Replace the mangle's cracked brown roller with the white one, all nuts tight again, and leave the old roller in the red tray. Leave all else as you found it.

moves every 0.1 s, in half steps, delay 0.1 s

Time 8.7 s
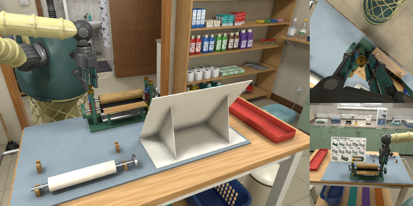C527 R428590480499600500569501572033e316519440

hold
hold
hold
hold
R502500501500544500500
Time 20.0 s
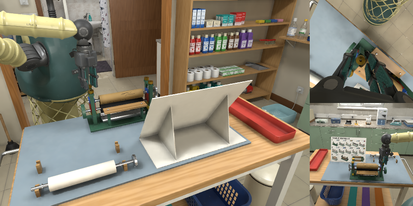C527 R428590480499600500569501572033e316520440

hold
hold
R502500501500546500500e499492504
R500500500500590500500
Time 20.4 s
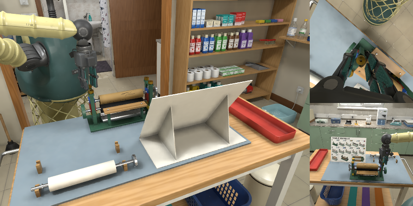C527 R428590480499600500578500563033e316519440

R499498502500608500500e497466519
R500496503498610499500
R500498503497610500500e499464523
R502500501499610502500
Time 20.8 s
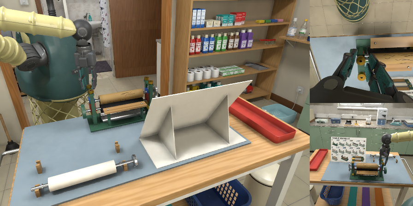C527 R428590480500600500599500487033e315511445

R500500500500608500500
R500498500498610499500e498456530
R500498503498610499500
R500498500500612500500e503454537
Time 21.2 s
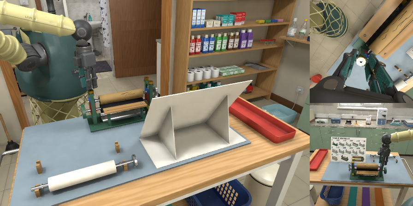C527 R428590480500600501558500419033e315502451

R500498500500612500500
R500498500499614502500e508446546
R500498503497614500500
R502500501498618499500e514440558
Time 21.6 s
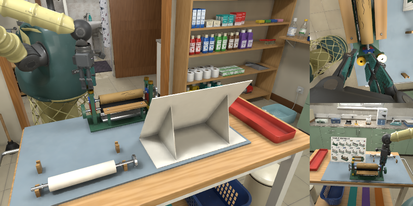C527 R428590480500600501488501401033e316494458

R499498502498620499500
R498498499500620500500e523436575
R500498500500620500500e530438580
R502500501499620502500e534438586
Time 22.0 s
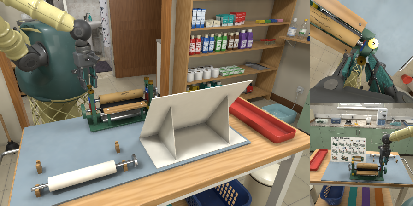C527 R428590480501600500410501456033e321477477

R499498502499620502500
R499498502497620500500e544444600
R500498500497620500500
R500500500498620499500e556456604
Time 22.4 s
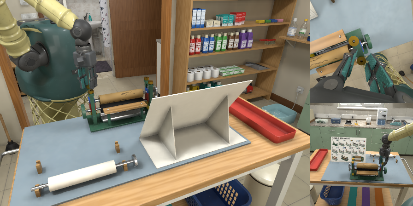C527 R428590480500600499405500533033e328467493

R502498501498614499485
R499498502500572500500
R500498500500522500500
R500500500500458500500e475512458
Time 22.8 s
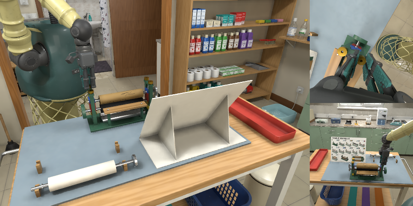C527 R428590480500600499445501584020e338460513

R500500500500406500500
R500500500502382501497e440542392
R500500500503378500500
R502500501503378500500e446558390
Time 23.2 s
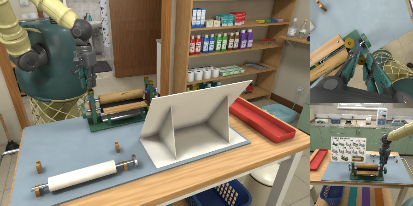C527 R428590480500600499405500532020e331464499

R502500501503378500500
R503500500503380500500e458566397
R502500501503378500500
R502502501503378500500e470572412
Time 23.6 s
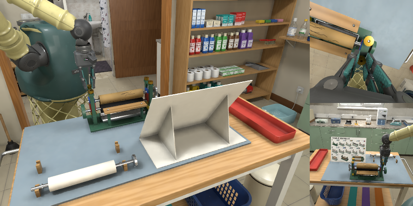C527 R428590480500600499423500437020e320480473

R502502501503380500500
R502502501503380500500e480570428
R503502503503384500500
R503502503503384500500e488564443
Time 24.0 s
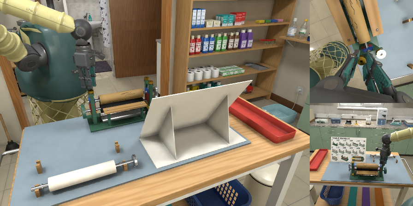C527 R428590480500600500489500401020e317491461

R503502503503386500500
R503502503503388500500e495556454
R503500503503388500500
R503500503503390500500e497550463
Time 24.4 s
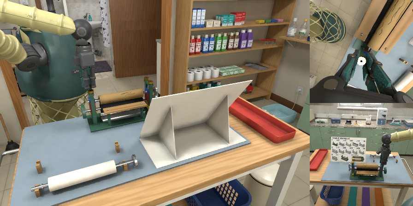C527 R428589480499600500567500425020e315502451

R503502503503390500500
R503502503503390500500
R503502503503390500500e502542473
R503500503503390500500
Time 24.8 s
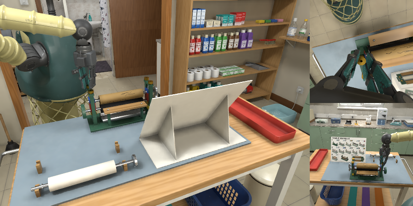C527 R428589480499600500600501498020e316511445

R503500503503390500500e502540476
R503500503501398498500
R504498501501432498500
R503496503500472500500
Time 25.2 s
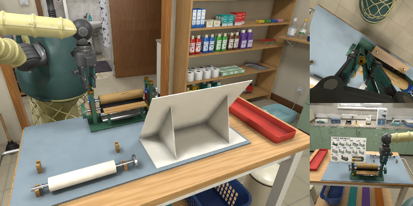C527 R428589480499600500572501570020e316520439

R503496503500492500500
hold
hold
R502478501500512500490
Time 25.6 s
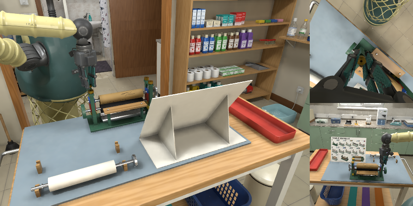C527 R428589480499600500569501572020e316520439

R495458496500526500490
R466462479498558499490e450494507
R433478459498592499500e415508505
R413492445500608500500e397516505
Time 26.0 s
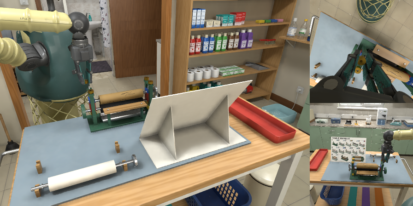C527 R423583477499600500588501548020e311518441

R410496443500610500500e394522508
R412500447499610502500e397528510
R413506448499610502500e403534510
R421516452499612502500e414538509
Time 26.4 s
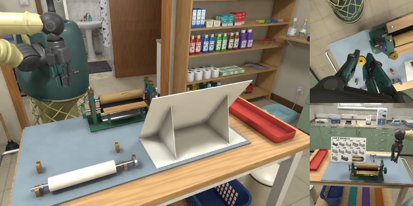C527 R402582463501600501591500459019e283526442

R431528458500612503500e427542506
R446542465500610503500e444542505
R455554473499610502500e453542503
R466566479497608503500e466536500
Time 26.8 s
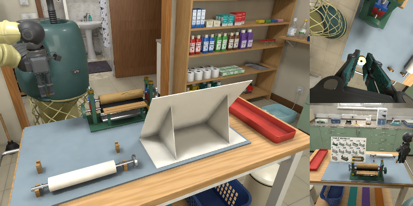C527 R389591454501600501531501405019e269535443

R476576485499606502500e477530499
R488586493499604502500e488526495
R494594500498602499500
R499596502498600499500
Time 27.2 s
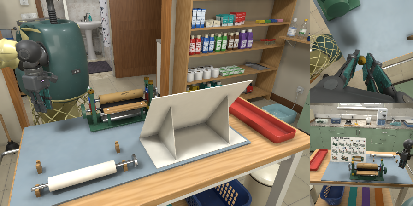C527 R386610452501600500455501411019e266541442

R499594502500598500500e511510491
R500586503500586500500e512512489
R500568503498564499500
R499550502498538499500
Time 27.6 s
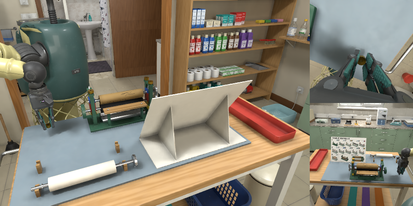C527 R386628452501600500412500453019e269543440

R500536503500516500500
R502524501500504500522
R502510501
R499502502
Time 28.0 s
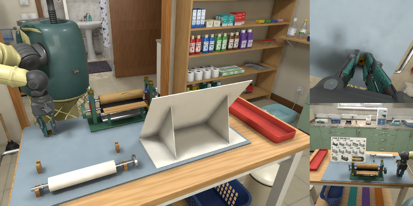C527 R386634452501600500408500460036e271543439

hold
hold
hold
hold
R502468501
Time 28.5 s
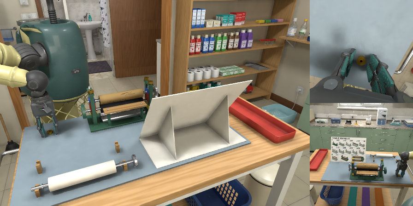C527 R386634452501600500409501460042e271543439

R502434501500504500500e484490510
R502406501500520500500e483482514
R502394501500538500500e483490511
R503384500499554502500e486512501
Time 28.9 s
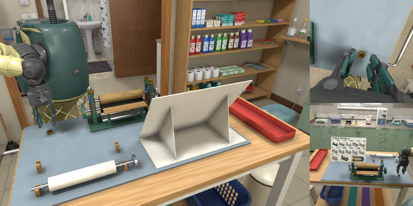C527 R386616452501600500404501473042e267541442

R504378501499568502500e495516496
R517378504500580500500e516480500
R538386511500586500500e540432508
R570408522502590501500e572394514
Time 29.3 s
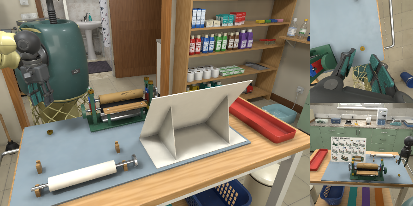C527 R388594452501600499402502520042e267541441

R596434531499592502500e600378518
R614462536499586502500e615382521
R620482538500578500500e626396525
R621496536500572497500e629412527
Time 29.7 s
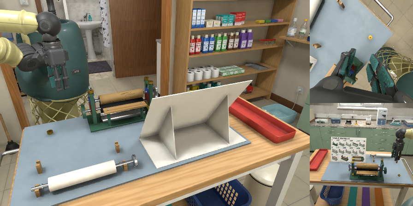C527 R408581459499600499434500575042e286517446

R617502535500568497500e624420533
R588506529500550497500e600412555
R559510520498534499500e580398583
R538510514500524497500e566402592
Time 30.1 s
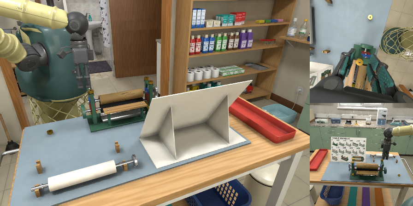C527 R431582467498600499474500597042e316492460

R523508507500514497500e541440560
R508508499
hold
hold
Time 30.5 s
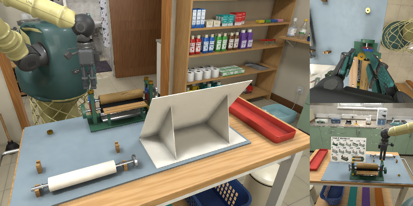C527 R433584467499600500480500598042e321485467

R500500503
hold
hold
hold
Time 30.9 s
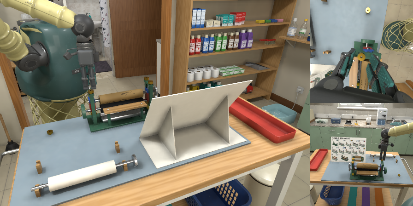C527 R433584468500600499480501598042e321485467

R500514503500500500495
R500528503
R500530503e513496506
R499524502
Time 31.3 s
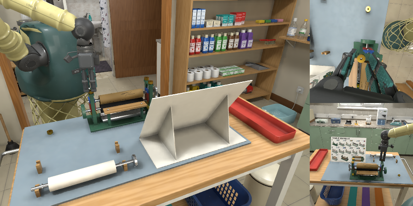C527 R433589468500600500480500598037e323485468

R500512503
hold
hold
R500500500500500500475
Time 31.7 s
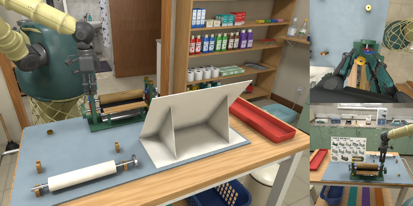C527 R433590468500600499480501598037e324484468

hold
hold
hold
hold
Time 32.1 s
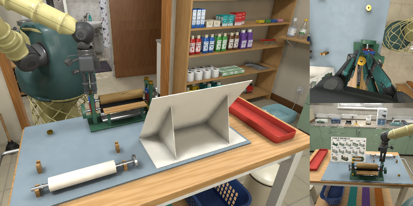C527 R433590468500600499480501598020e324484468

hold
R500502500500468500500
R500502500500432500504e485534462
R502500501502406501500e481550448
R502500501503390500500
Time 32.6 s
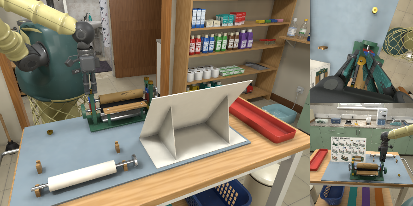C527 R433590468500600499450501586020e321490462

R502500501503386500500e480560446
R502502501501384498500
R502502501503386500500e487556453
R502502501503386500500e490556455
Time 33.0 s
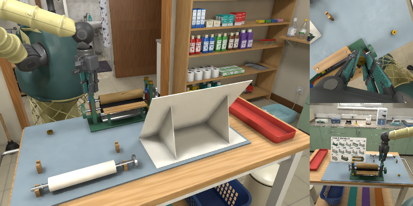C527 R433590468500600499405501531020e319499454

R502500501503390500500e492552462
R502500501500388500500e493548468
R503500503500390500500
R503500503503390500500e499542473
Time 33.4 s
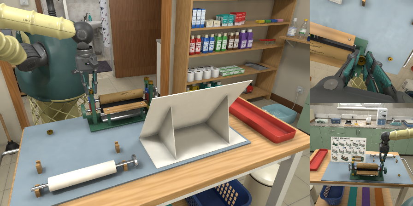C527 R433590468501600499418500442020e317511445

R503500503503390500500
R503500503503392500500e499540476
R503500503501394498500
R503500503501394498500e501538480
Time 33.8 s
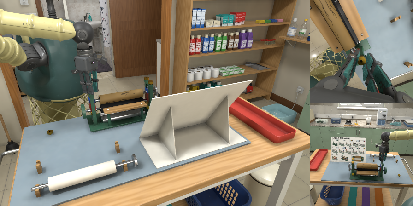C527 R433590468500600500485500401020e317519440

R503500503501394498500
R503500503503394500500e503534484
R503500503502394501500
R503500503502394501500e504530485
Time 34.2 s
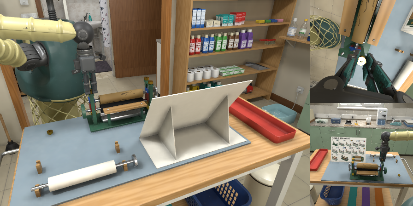C527 R433590467500600501559501419020e317525437

R503500503501394498500
R503500503503394500500e503528487
R503500503503394500500
R503500503503394500500e505526488
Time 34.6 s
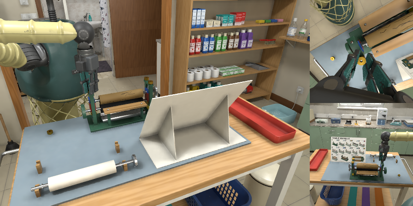C527 R433590467499600500597501474020e318530435

R503500503500394500500
R503500503500394500500e503526490
R503500503502414501514
R503500503502450501513
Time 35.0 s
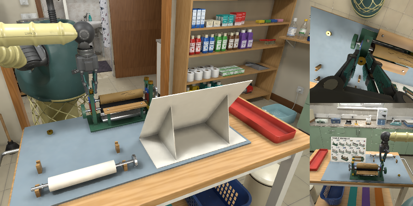C527 R433590468499600500587501550020e319534433

R503500503501480498500
hold
R500500500500500500500
hold
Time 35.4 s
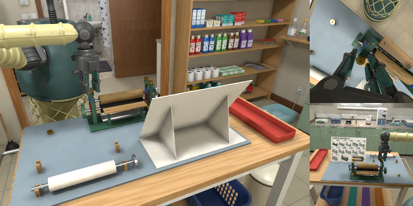C527 R433590468499600500573500569033e319536432

hold
hold
hold
hold
R500500500500544500500
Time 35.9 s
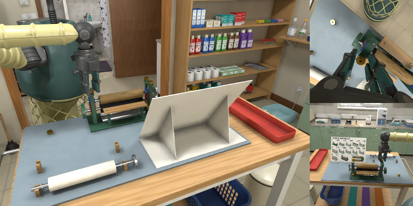C527 R433590468499600500573501568033e319536432

R499498502500586500500e496486505
R500498503498604499500
R500500500498604499500e495480509
R500498500500604500500
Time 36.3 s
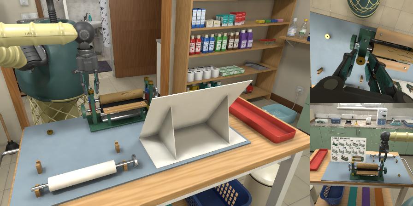C527 R433590468500600500599500515033e318532434

R499498502500606500500e497478510
R500498503499604502500
R502500501500604500500e501476511
R502500501498604499500
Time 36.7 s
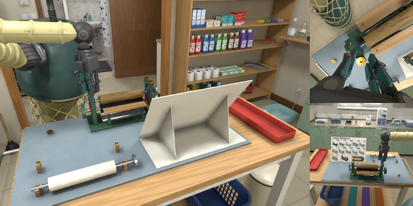C527 R433590468500600501581501441033e318526436

R500500500498604499500e497474513
R499498502500604500500
R502498501500606500500e498474514
R502498501499604502500
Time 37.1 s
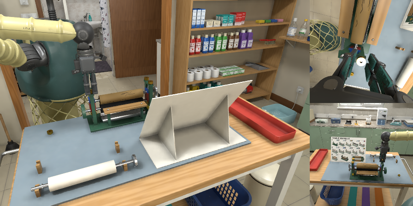C527 R433590468501600501526501403033e317522439

R500500500499604502500e500470516
R500500500498606499500
R499500502498608499500e499466520
R500498503500610500500
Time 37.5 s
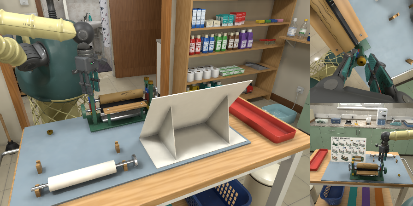C527 R433590467501600500442501419033e317513443

R502498501500610500500e504460527
R500498500498610499500e504460527
R499498502498610499500
R499498502500610500500e510454535
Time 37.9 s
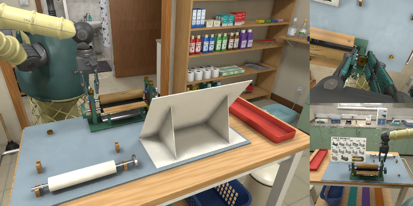C527 R433590468501600499401501487033e318504450

R502498501500612500500e512454539
R502500501500614500500e514450543
R500498500499614502500e515446547
R499498502499594502485
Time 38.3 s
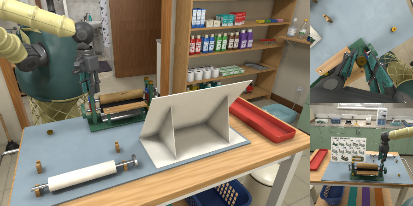C527 R433591468500600500424500565033e320493459

R500498500498554499500
R500500500498498499500e497502497
R500500500500438500500e489534467
R500500500502398501500e485552453
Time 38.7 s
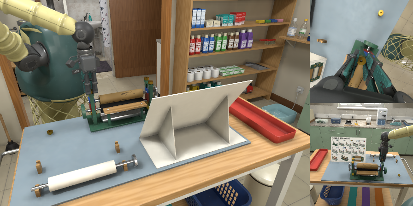C527 R433590468500600499441501581021e320493459

R502500501502386501497e484556450
R502500501501386498500
R502500501501386498500e488552458
R502500501502388501500e491552461
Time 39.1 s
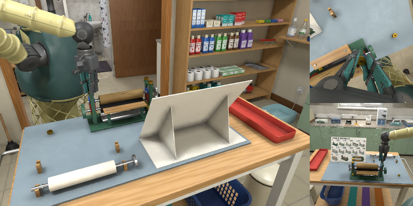C527 R433590468500600499402501522020e318501452

R502500501502390501500
R503500503503390500500e494546469
R503500503501392498500
R503500503501390498500e496544473
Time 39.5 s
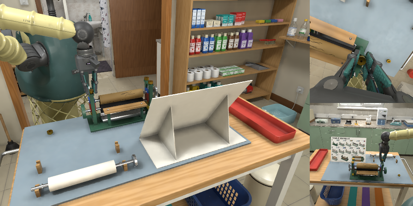C527 R433590468500600500424500435020e317513444

R503500503500392500500
R503500503502392501500e501538477
R503500503503394500500
R503500503503396500500e500536482
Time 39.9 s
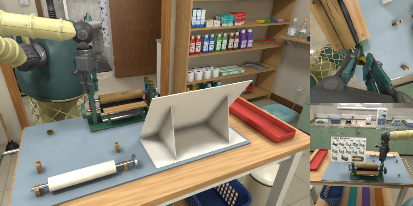C527 R433590468500600500494500400020e317520439

R503500503501396498500
R503500503501394498500e503532484
R503500503501394498500
R503500503502394501500e504528485
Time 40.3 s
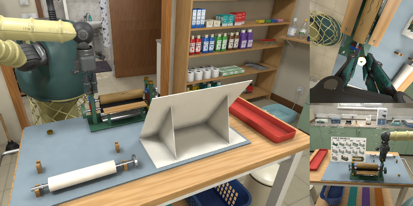C527 R433590468500600501557501418020e317525437

R503500503502396501500
R503500503501396498500e502528488
R503500503501394498500
R503500503503394500500e503526490
